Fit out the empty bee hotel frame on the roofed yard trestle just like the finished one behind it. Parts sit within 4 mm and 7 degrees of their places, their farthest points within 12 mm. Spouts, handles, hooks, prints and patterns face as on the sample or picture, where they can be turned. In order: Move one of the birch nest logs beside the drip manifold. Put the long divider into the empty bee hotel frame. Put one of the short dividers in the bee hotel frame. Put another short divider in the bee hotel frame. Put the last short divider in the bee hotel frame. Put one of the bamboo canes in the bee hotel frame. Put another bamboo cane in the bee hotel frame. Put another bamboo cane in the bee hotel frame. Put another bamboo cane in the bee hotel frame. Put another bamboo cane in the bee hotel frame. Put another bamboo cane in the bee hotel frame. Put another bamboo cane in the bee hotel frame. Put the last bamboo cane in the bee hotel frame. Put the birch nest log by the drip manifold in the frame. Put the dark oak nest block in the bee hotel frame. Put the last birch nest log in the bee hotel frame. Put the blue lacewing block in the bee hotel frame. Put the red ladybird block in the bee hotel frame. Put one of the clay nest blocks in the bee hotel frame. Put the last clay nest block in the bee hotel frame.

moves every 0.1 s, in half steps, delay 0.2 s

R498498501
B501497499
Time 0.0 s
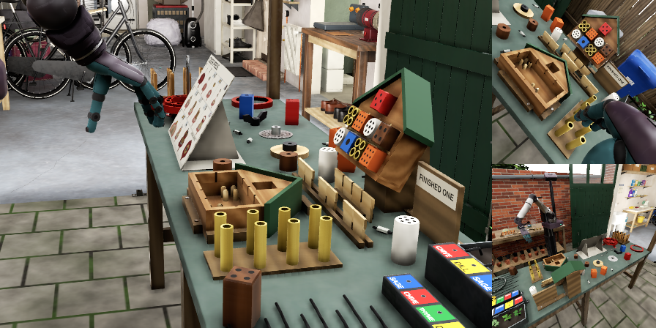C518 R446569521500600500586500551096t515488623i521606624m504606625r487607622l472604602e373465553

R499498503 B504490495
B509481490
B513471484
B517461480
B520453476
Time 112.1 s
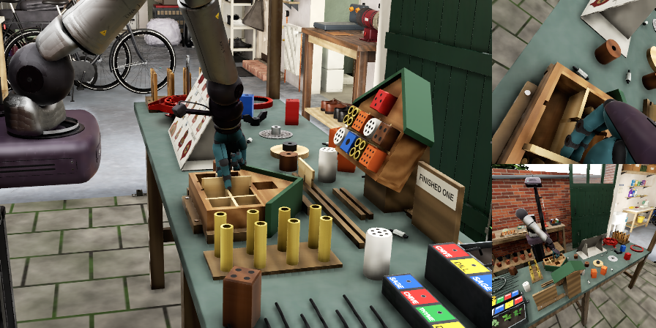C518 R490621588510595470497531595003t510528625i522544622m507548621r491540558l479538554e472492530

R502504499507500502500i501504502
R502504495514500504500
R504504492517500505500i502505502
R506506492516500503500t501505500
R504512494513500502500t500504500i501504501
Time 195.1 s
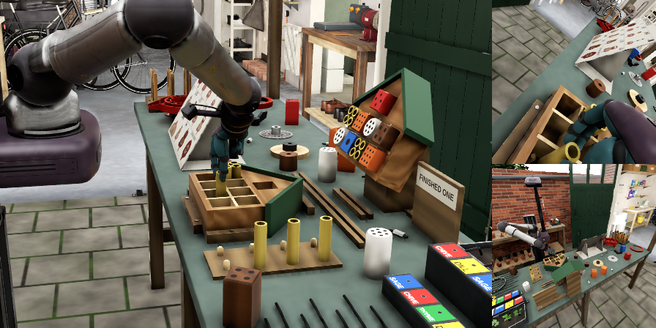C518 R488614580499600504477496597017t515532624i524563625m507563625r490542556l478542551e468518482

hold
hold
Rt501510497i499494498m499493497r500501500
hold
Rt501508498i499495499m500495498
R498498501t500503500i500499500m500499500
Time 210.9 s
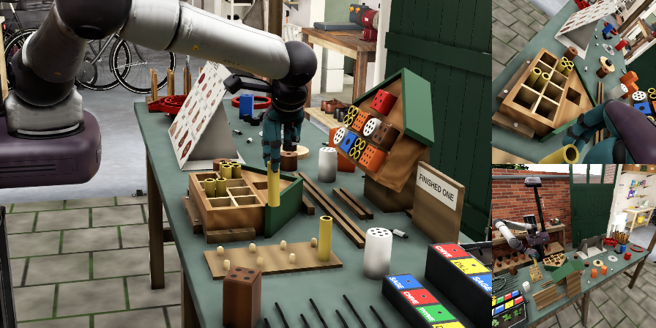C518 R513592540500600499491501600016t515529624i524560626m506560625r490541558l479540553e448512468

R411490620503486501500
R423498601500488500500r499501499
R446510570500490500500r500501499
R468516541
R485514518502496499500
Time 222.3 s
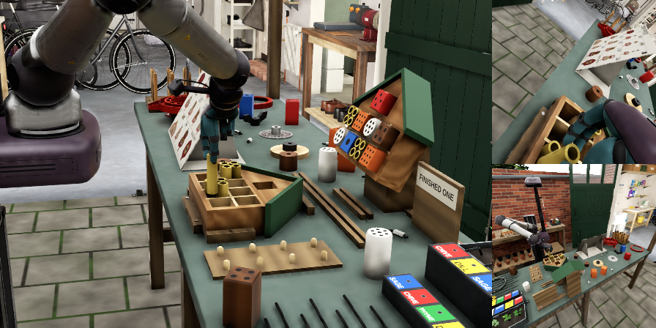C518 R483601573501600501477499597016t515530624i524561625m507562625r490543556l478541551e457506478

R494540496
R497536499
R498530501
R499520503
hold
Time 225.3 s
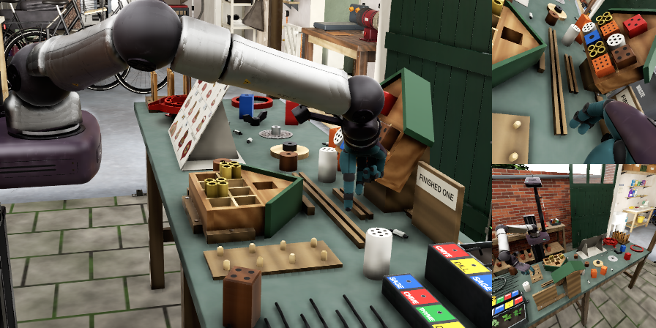C518 R554603521500600500532500595073t514503624i524590625m507591626r490540566l478539559e465525475

R532516476497512499500
R512512492
hold
hold
hold
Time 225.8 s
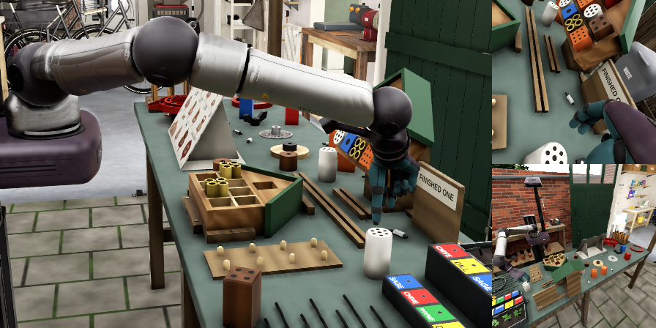C518 R564606514499600500542500591073t514503624i524590625m507591626r490540566l478539559e471531479

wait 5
R497510503t501505500i499494500m500495500
R498524505
R496546506t500505500i500494500m500495500e505532496
R498558505t500505500i500494500m500495500
R497556503t500505500i500495500m500495500
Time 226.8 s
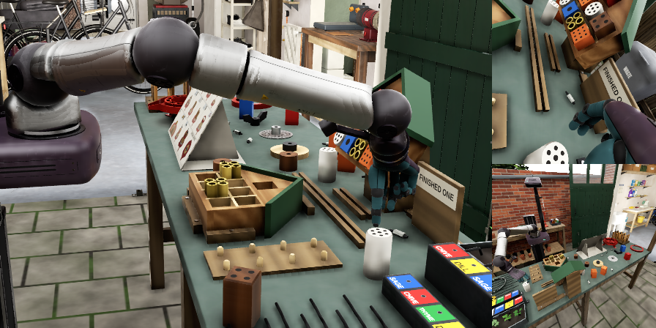C518 R564608514500600500542500591065t515506624i524585625m507587626r490540566l478539559e471532479

R499544503t500505500i500495500m500495499
R497524503t500504500i500495500m500494499
Rt500504500i500495500m500495500
R498500501t500504500i500495500m500496500
Rt500504500i500495500m500496500
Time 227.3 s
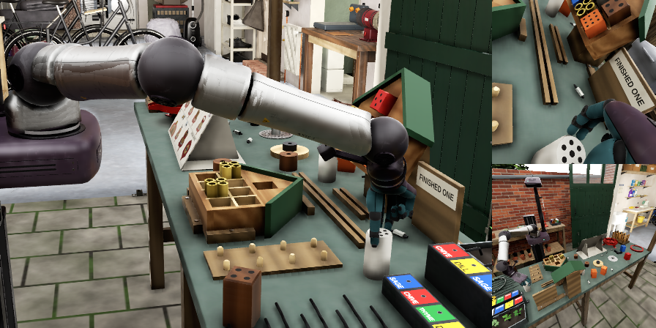C518 R564619515500600500542500591051t515513624i524578625m507580625r490540566l478539559e472539478

Rt500499500i500501500m500495500
Rt500499500i500501500
Rt500505500i500498500m500499500
Rt501515498i499493499m499497499r500500498l501500498
Rt501523496i499489498m499493497r500500497
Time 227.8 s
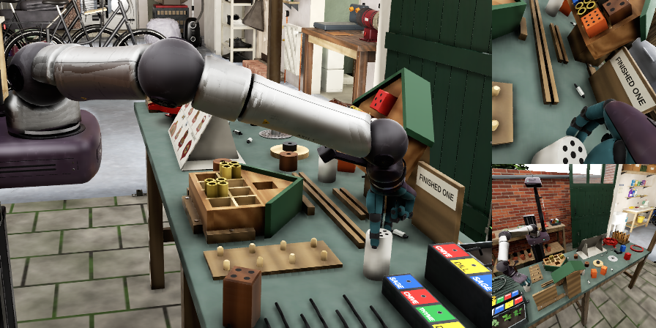C518 R564619515500600500542500591046t515514624i524575625m507574625r490540566l478539559e473539478

R498496501t501523496i499489498m499491497l501501497
R498486501t501522496i499487498m500489497r500500497
R496468501r500500497l501500498
R495438504r500500497l500500498
R491412510500498500500r500500497l500500498
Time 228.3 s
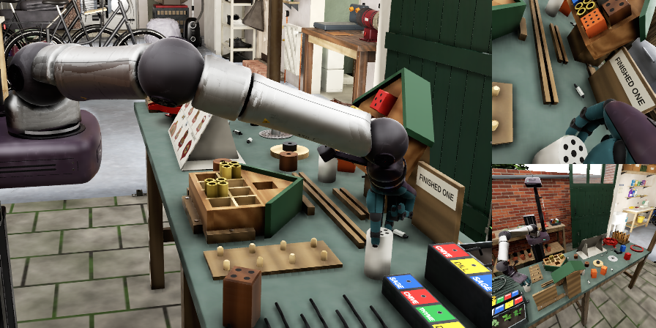C518 R564618515500600500542500591041t515517624i524573626m506574625r490540562l479540556e472539478

R476392523500494500500
R456390543500494500500r500501497l500501498
R429408569500492500500
R407432592500492500500e449422488
R393460606500490500500t502522495i498488497r500501498l500501498
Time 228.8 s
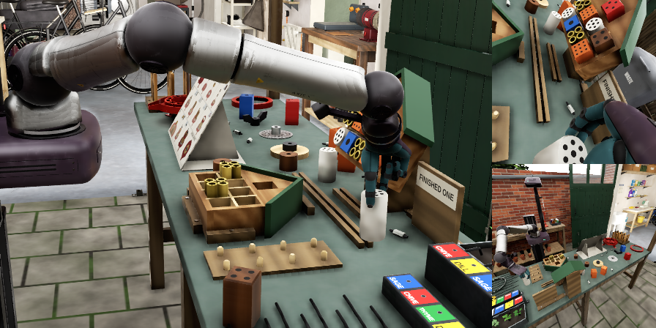C518 R559599520500600500540500592041t515517625i524573626m506574625r490540558l479541553e468526478

R386478614500490500500
R382488618500490500500
R381490618501492502500r499502499
R381488618503490501500
R380488616503490501500
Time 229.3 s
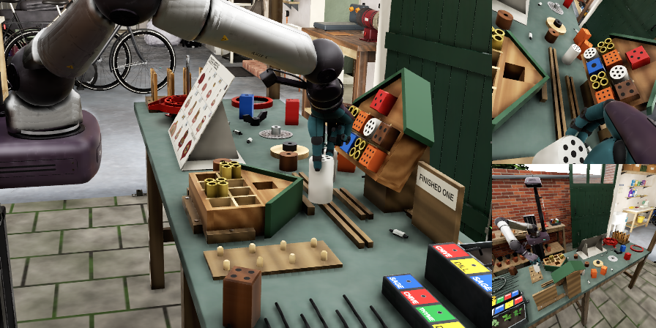C518 R536591543500600499533501594041t515517624i524573625m506573625r490542556l478542551e458510477

R382490616502490499500
R384492615500492500500
R394498603500492500500
R410504587500492500500
R438512560
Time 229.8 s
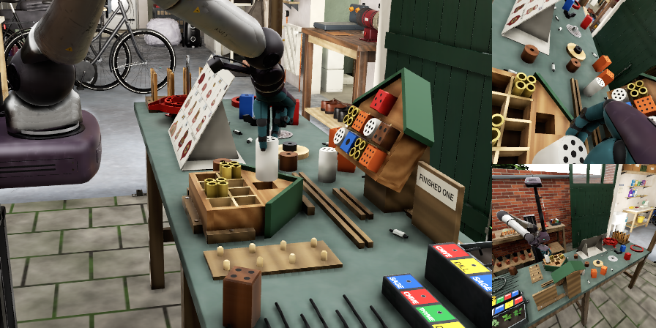C518 R510589569500600500526500596041t515517624i524573625m506573625r490543556l478542551e453496484

R461516535501496502500
R482514515
hold
hold
hold
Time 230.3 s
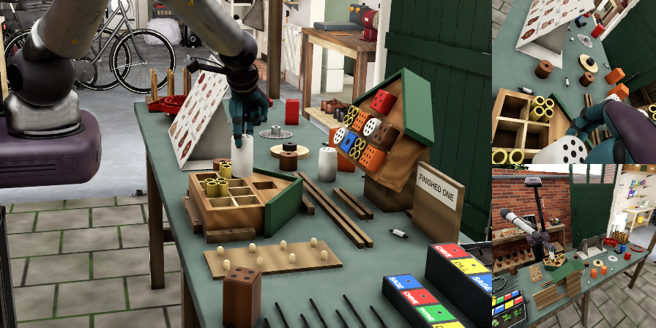C518 R499592580500600500523500597041t515517624i524573625m506573625r490543556l478542551e455491492

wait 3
R499500498
hold
Rt501522495
hold
hold
R497508499500496500500
R497520499502494499500
R497538499
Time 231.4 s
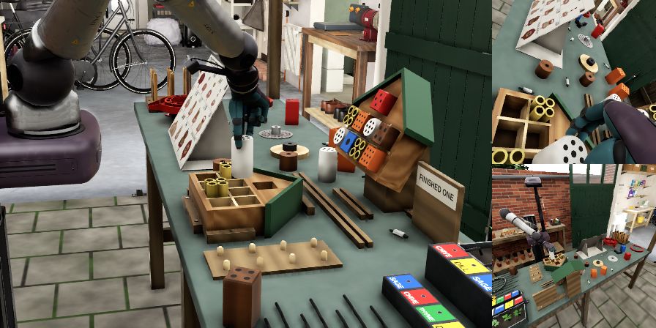C518 R499593580499600500523500597041t515517624i524573625m506573625r490543556l478542551e455492492

R498548501
R496550501
R498546501
R497548499
R497554499
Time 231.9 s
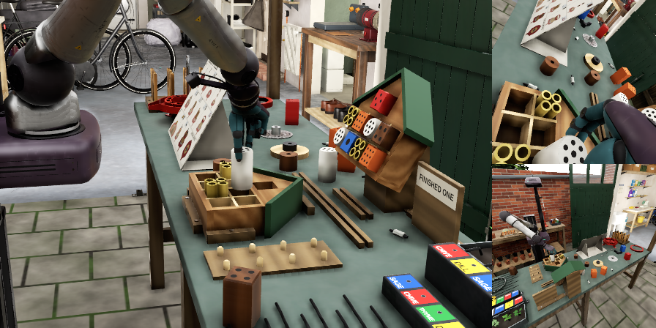C518 R499601580500600501520500598041t515517624i524573625m506573625r490543556l478542551e460497491

R497560499
R498558501
R497546499
R497532499
hold
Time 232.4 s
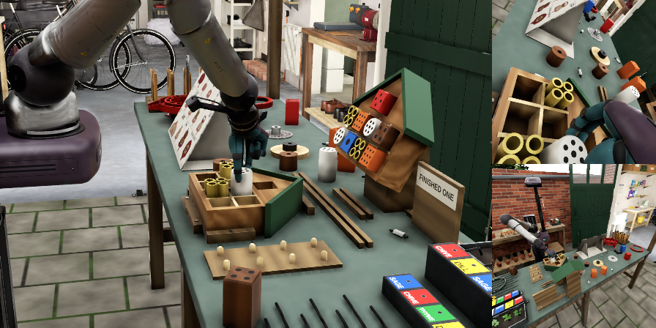C518 R499613580499600501520500598041t515517624i524573625m506573625r490543556l478542551e467503493

hold
R498500501
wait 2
R499498498t500511498i499494499m500495499
R499494498t501500500i500500501m500499500
R499486498t500498500i500502500m500502500
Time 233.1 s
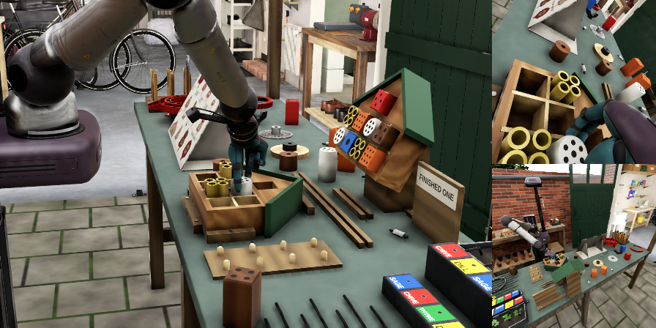C518 R499617580500600501520500598041t515517624i524573625m506573625r490543556l478542551e469505494

R498476501t500496500i500504500m500504500
R497468499t500491500i500512499m500511500r500499502l500499501
R497462492t500486500i500516500m500515500r501496503l501497503
R499456466t500491500i500512500r500498506l500499504
R498452435r500499504l500499503
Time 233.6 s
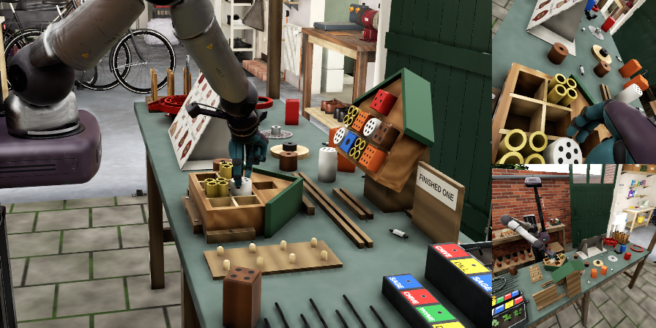C518 R499614580500600501520500598052t515512624i524578626m506579625r490543556l478542551e468503493

R498462392500502500500r500500503l500500506
R498476361500504500500r500500502e403522392
R499488341r500500502
R499492335500504500500r500500502
R499494335r500500502
